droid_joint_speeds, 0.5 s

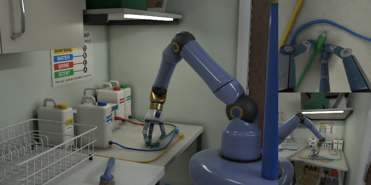R joints 10 42 -24 102 43 64 -61, 473 -110 896, -2 45 -89, 100 4 0, 18, tips 0 -33 147, 8 4 147, -8 5 146. Torso joints 549. Camera -163 1237 1389, 45 -88 -17, -89 -45 -1

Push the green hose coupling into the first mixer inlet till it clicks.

[0.00, 0.00, 0.00, 0.00, 0.00, 0.00, 0.00, 1.00, 0.000, 0.051, -0.011, -0.008, -0.004, -0.008, 0.009, -0.007, -0.005, 0.000]
